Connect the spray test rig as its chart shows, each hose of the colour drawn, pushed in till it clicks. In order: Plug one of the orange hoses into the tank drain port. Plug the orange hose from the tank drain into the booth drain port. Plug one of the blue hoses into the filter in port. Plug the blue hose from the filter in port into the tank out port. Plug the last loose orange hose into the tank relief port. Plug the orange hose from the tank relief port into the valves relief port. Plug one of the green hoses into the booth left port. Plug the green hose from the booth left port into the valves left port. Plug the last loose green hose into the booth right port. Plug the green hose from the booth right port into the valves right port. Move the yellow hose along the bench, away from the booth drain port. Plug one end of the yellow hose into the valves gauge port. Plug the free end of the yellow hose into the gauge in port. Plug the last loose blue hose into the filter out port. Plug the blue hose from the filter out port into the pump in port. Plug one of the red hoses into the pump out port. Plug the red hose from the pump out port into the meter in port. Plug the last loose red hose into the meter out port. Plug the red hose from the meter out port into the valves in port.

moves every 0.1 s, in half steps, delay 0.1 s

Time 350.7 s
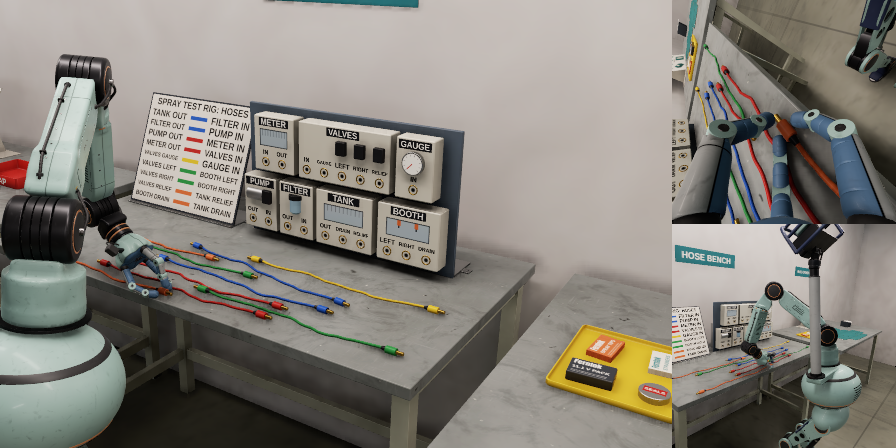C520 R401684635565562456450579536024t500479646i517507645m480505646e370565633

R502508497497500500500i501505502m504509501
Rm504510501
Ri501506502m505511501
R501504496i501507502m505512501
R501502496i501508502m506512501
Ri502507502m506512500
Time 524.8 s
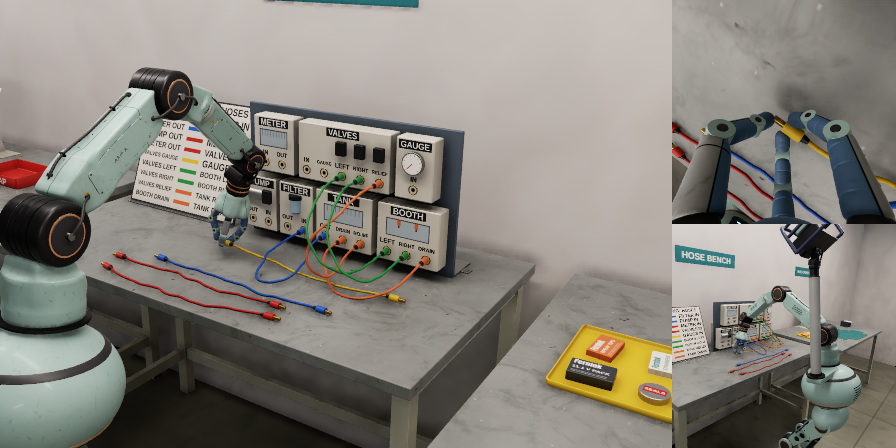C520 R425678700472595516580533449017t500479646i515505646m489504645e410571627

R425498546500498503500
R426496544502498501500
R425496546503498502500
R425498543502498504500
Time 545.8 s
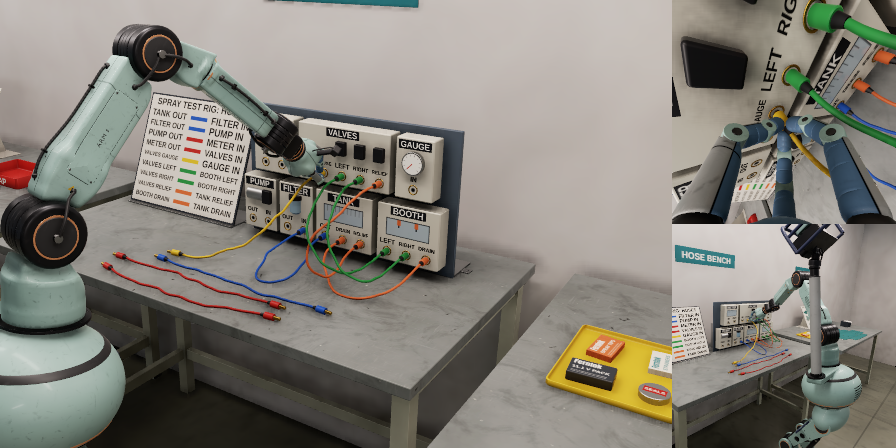C520 R491629689535557575454580461006t500492645i509507646m489508647e414547597

R509498522
R508496516
R508500516
R505506514
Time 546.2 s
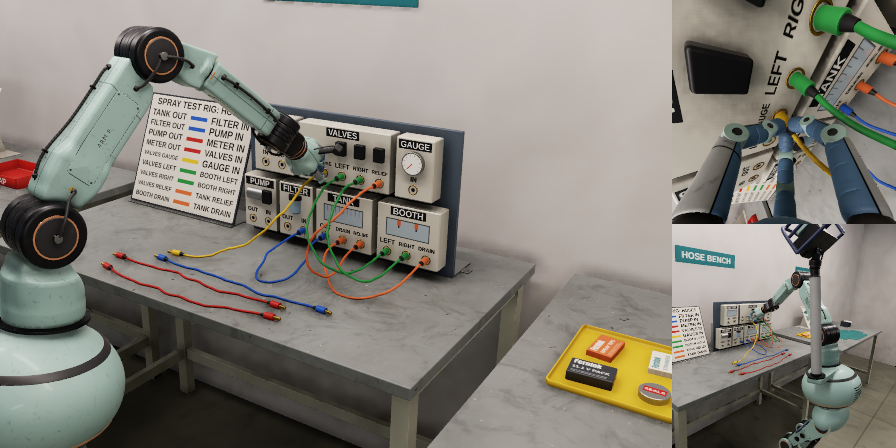C520 R492628690535557575454580461006t500494644i509508646m489509647e414547598

R499506504
R494504495
R494502495t500502499i493496497m507496497
R497500498
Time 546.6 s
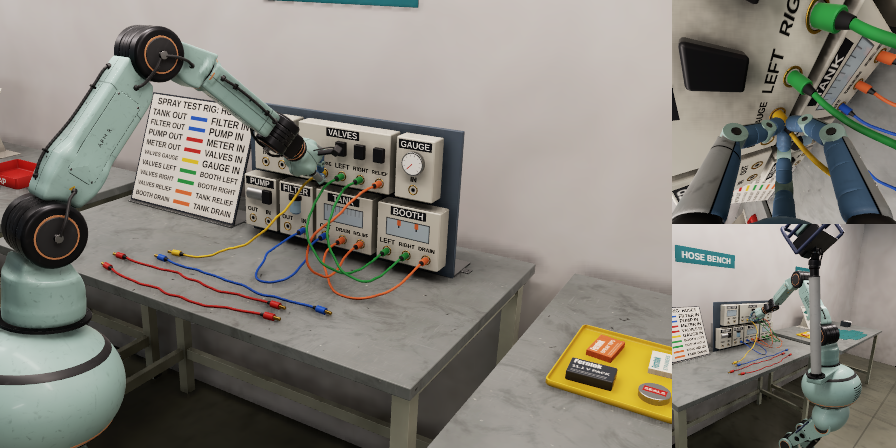C520 R491629689535556575454580461005t500491645i510505646m489505646e413546597

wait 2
Rt500502499i496499498m503499498
Rt500499500i500501500m500501500
Rt500498500i502501500m498501500
Rt500496500i504502500m496502500
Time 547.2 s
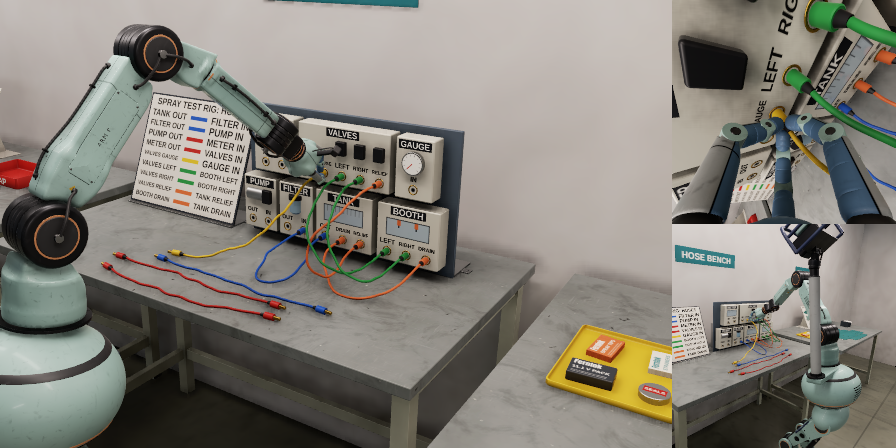C520 R491629689535556575454580461007t500490645i511505647m489505647e413546597

Rt500491501i508505500m493505500
Rt500491501i507505500
Ri504504500m496503500
hold
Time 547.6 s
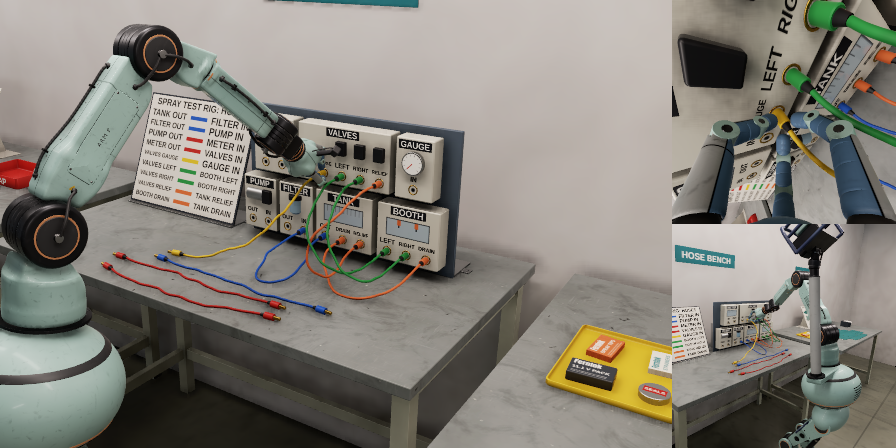C520 R491629689535556575454580461023t500481646i518509647m482510647e413546597

hold
Rt500499500
R498494496
R494484491
R485472476500498497500
R475460461498492493500
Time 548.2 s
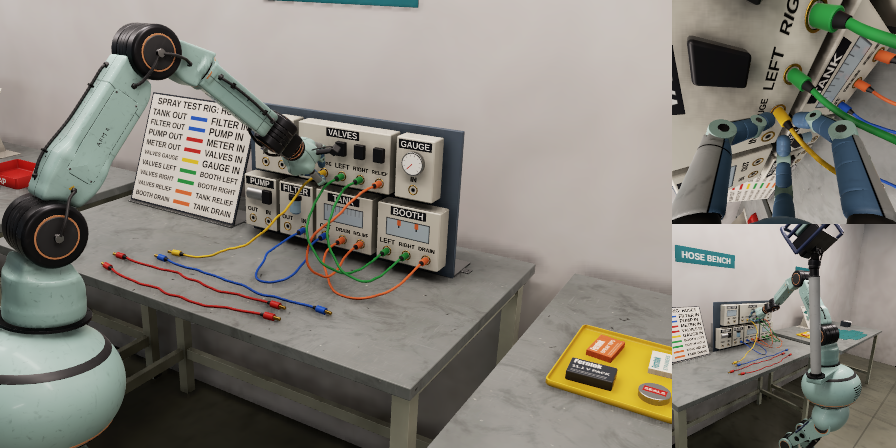C520 R490627688535556575455580461025t500479646i518510647m482510646e411543595

R456462449491482488500
R437478447486470485500
R423506462484460485500
R416540489481454488500
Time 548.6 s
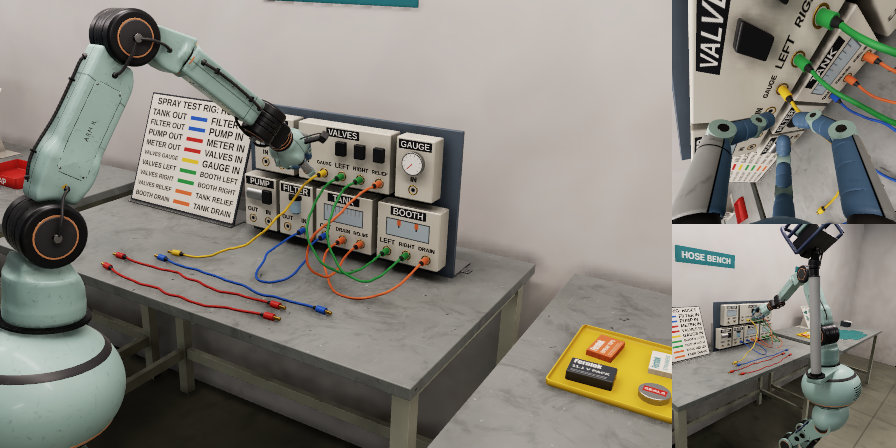C520 R478621677528558576470581450025t500479646i518510647m482510646e403536587

R411562508480450493500
R408570515482448494500
R407572517484446495500
R408572515485444496500
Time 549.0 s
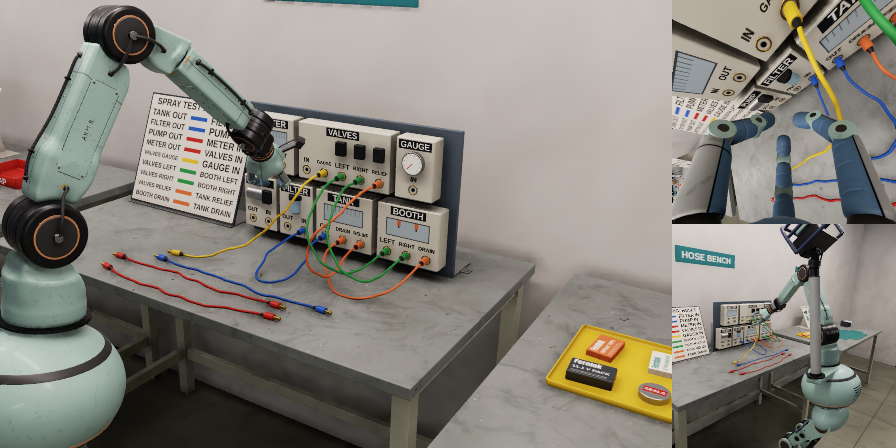C520 R458634679505567574497574433025t500479646i518510647m482510646e404538591

R409570517487442498500
R411570518488442499500
R409570517491442498500
R408572515491440498500
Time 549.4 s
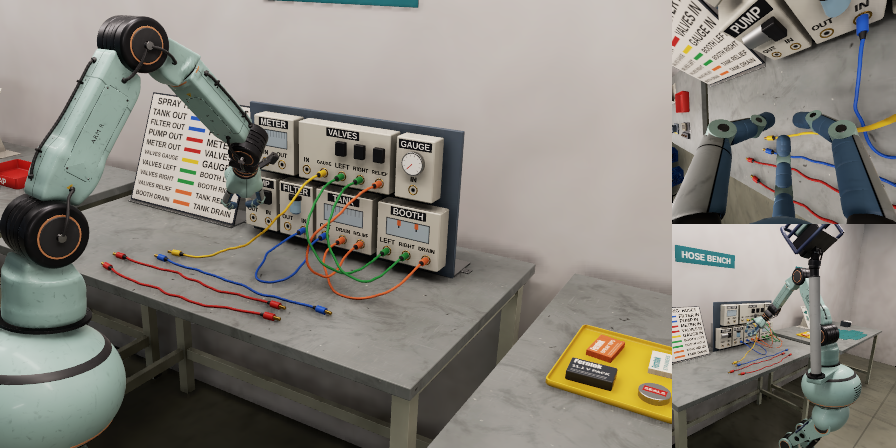C520 R438649682477574563529567432025t500479646i518510647m482510646e408545600

R409570517493440500500
R411568518494440501500
R419566517497442500500
R431562515498448499500
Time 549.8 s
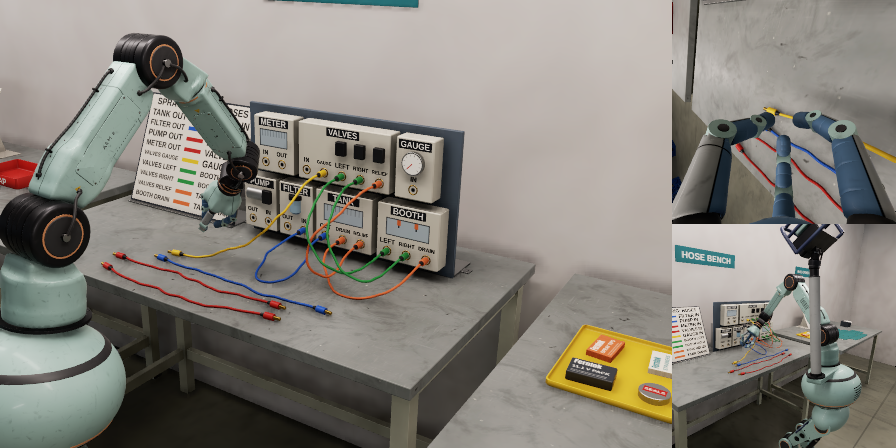C520 R418665685453577543557563448025t500479646i518510647m482510646e411556613

R446554514498458499500
R468538513500474500500
R484522508502486501500
hold
